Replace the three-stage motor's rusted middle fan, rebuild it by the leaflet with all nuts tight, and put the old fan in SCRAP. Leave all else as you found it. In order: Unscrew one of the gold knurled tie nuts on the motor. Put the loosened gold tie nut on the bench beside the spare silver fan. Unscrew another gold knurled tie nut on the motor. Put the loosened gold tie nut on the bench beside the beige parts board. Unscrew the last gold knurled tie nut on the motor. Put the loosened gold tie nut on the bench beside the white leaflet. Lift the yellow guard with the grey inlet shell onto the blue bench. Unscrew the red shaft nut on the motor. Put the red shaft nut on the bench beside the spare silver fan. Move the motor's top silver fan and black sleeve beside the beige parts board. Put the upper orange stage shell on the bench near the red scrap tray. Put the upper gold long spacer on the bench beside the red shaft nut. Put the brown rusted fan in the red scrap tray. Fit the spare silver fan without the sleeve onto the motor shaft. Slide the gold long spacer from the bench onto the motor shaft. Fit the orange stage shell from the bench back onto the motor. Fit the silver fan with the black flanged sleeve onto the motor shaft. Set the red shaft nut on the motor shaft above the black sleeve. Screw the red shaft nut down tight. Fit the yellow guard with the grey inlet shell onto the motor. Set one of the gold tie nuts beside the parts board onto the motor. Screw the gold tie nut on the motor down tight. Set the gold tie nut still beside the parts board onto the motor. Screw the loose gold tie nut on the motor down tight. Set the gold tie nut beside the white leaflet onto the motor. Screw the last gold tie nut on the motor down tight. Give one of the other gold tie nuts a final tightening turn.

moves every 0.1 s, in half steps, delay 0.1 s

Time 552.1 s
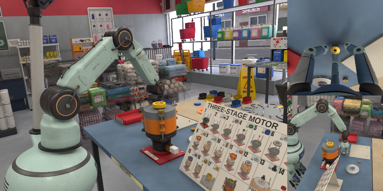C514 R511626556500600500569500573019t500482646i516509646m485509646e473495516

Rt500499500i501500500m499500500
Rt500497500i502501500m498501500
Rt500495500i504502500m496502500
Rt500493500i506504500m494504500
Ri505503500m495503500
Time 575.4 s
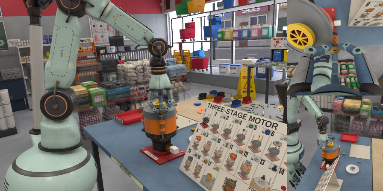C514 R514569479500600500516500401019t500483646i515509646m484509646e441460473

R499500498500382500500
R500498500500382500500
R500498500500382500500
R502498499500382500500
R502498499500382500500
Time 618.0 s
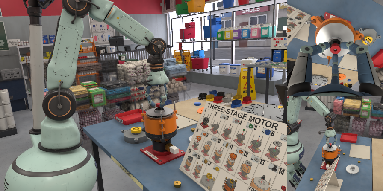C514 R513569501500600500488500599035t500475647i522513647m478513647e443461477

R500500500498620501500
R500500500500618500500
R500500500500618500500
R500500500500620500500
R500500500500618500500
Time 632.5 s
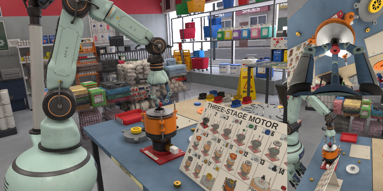C514 R513569501500600500537500593021t500481646i516509646m484510646e443461477

R500498500500382500500
R500500500502380499500i480488488m518489490
R500500500502382499500
R500498500500382500500
R500498500500386500500
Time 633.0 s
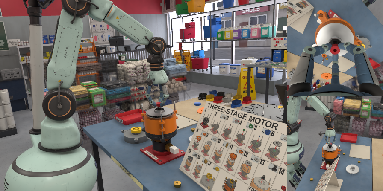C514 R513568501500600500425500566021t500481646i517508646m484510646e442461477

R500496500500402500500
R500494500500422500500
R500496500500458500500
hold
hold
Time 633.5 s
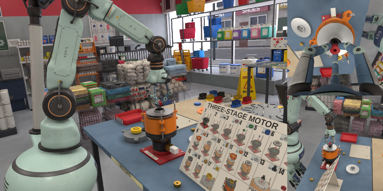C514 R513567501500600500400500504021t500481646i517508646m484510646e442461477

R500488500500500500500
R502474503
R512470519500506500500t500516492i480489488m517489490
R523476540500512500500
R541486564500520500500
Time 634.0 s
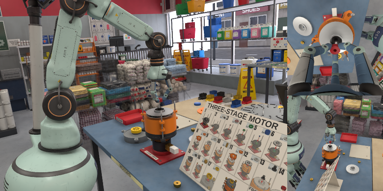C514 R515562504500600500400500507021t500481646i517508646m484510646e443461477

R553496583500528500500
R558506592500532500500
R556514590500532500500
R553530585502532499500
R551548580502532499500
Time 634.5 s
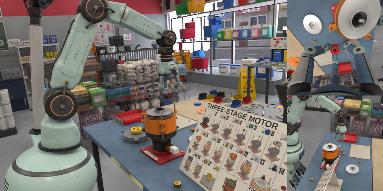C514 R529563527499600499406500533021t500481646i516508646m484510646e460471489

R545564569502530499500
R538578559502532499500
R529590548502532499500
R524598537502532499500
R519602528502532499500
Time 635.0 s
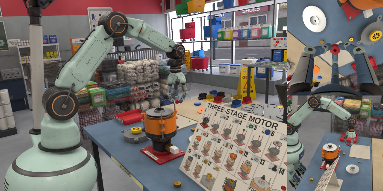C514 R539584544499600499420500559021t500481646i516508646m484510646e475486501

R514606522502532499500
R511606514502532499500
R507604510500530500500
R505596506499528498500
R502582503500524497500
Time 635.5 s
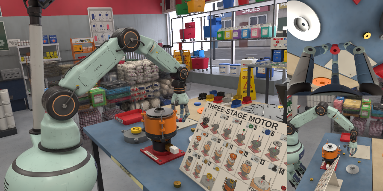C514 R542613549499600500441500580021t500481646i516508646m484510646e484502509

R501560502502516499500
R500542500500508500500
R500528500
R500518500t500512494i485491492m513491493
R500508500502500499500t500504498i495497498m504497498
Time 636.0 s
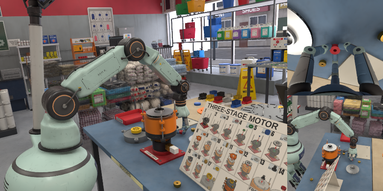C514 R543625549500600500449500586021t500481646i516508646m484510646e487508510

Rt500499500i501500500m499501500
Rt500497500i503502500m498502500
Rt500495500i504502500m496502500
Rt500493500i506504500m494503500
Rt500495500m495502500
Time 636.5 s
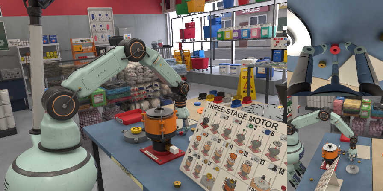C514 R543626549500600500449500586028t500478646i519510647m481511646e487508510

Ri503503500
hold
hold
R500486500
R499468498t500493501i505503500m494504501
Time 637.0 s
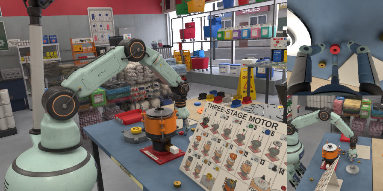C514 R543626549500600500449500586038t500473646i524514647m476513646e487508510

R499442498500506500500t500482501i516509500m484510501
R499418498500512500500t500471500i525515500m475515500
R498400497500526500500t500465500i532518500m469518500
R495394494498540501500t500468499i531518499m469518499
R493394490498550501500
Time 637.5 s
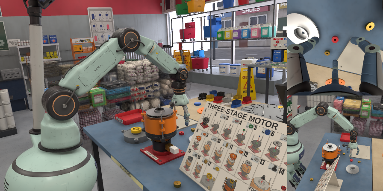C514 R542603548500600500467500594114t500434647i556532648m444532648e480495506

R492394486500554500500t500488499
R487394480501556502500
R482398473500554503500
R476402463498554501500
R471412452498554501500
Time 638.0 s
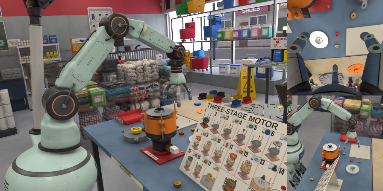C514 R539577543500600500513500599139t500422646i567539646m433539646e472483499

R461428436498554501500
R453444425498556501500
R447468417500554500500
R444488410500556500500
R444498410500552503500
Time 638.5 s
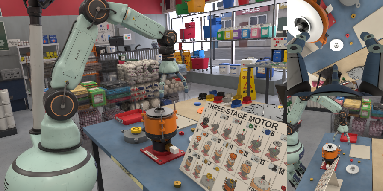C514 R527561523501600501561499579139t500422646i567539646m433539646e456468486

R444500410500550503500
R450504422498538501500
R460508438498524501500
R478514461498510501500
R490516480
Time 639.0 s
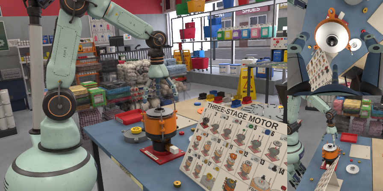C514 R513563502500600501585499552139t500422646i567539646m433539646e440460476

hold
R499504498
hold
R500500500
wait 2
R501508502
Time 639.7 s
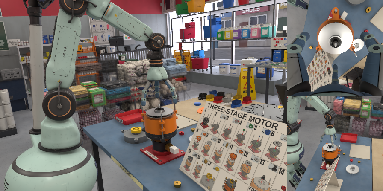C514 R513564501500600500585500553139t500422646i567539646m433539646e440460476

R501520502
R501536502
R501546502
R500544500
R500536500t500506500i495497500m505497500
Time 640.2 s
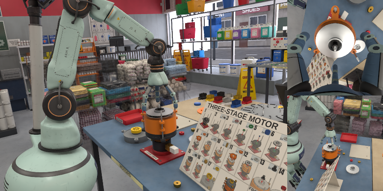C514 R513573501500600500585500553139t500422646i567539646m433539646e445462478

R500526500
R500516500t500505500i495497500
R500508500t500503500i496498500m504498500
Ri495497500m504497500
Rt500502500m504497500
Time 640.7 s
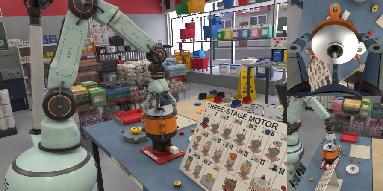C514 R513578501500600500585500553126t500428647i561535647m438536647e447463478

Rt500503500i495497500m504497500
Rt500504500i500500501m500501500
Rt500502501i495497501m505498501
Rt500506502i489494502m511494502
Rt500510502i482490501m517489502
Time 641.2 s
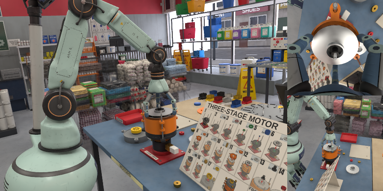C514 R513578501500600500585500553121t500431647i559534647m441534646e447463478

Rt500512501i482490501m517490501
hold
R500498500
R500486500
R500468500
R499448498
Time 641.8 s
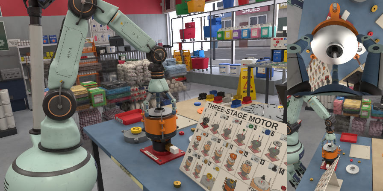C514 R513577501500600500585500553118t500431647i557533647m442533647e447463478

R498432501
R503432513
R507444530
R516464561
R523486586
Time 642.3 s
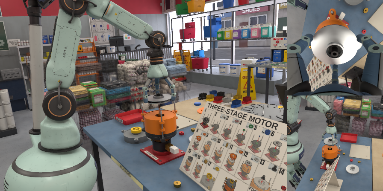C514 R514560506500600500585500553118t500431647i557533647m442533647e442461477

R528498602
R529506607
R529512607
R528518602
R528524602
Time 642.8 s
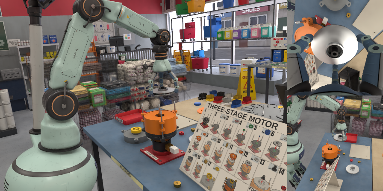C514 R521561534500600499585501553118t500431647i557533647m442533647e455469490

R526530603
R525538599
R527546598i484490501m515490501
R526556591
R524566585
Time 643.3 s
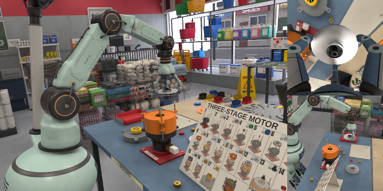C514 R528569559499600500585501553118t500431647i557533647m442533647e466480504

R520576575
R519584568
R517592558
R514598545
R511604534
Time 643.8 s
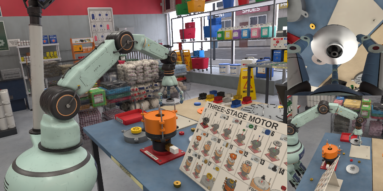C514 R533593580500600500585501553118t500431647i557533647m442533647e477505522

R508604524
R505596514
R504586509
R502564503
R500544500i485489501
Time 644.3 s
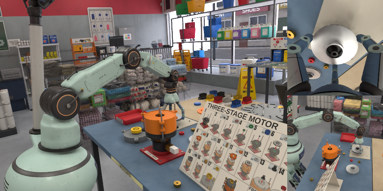C514 R534619586500600500585500553118t500431647i557533647m442533647e481521527

R500528500
R500520500t500509501i489492501m512493501
Rt500503501i496498501m504498501
Rt500499500i501501500m499501500
Rt500497500i502502500m497502500
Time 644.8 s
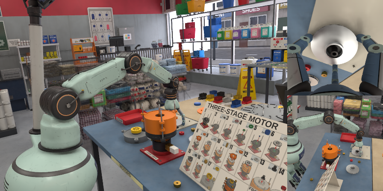C514 R534625586500600500585500553120t500430647i558533647m442533647e481524528

Rt500496500i504503500m495502500
Rt500492500i509506500m491505500
Rt500495500i507504500m494504500
Rt500498500
hold
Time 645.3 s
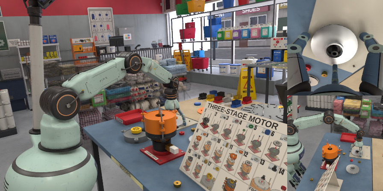C514 R534625586500600500585500553138t500422647i567538647m433538647e481524528

hold
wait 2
R500488500
R500470500
R500446500
R499428498t500494499i505503499m495503499
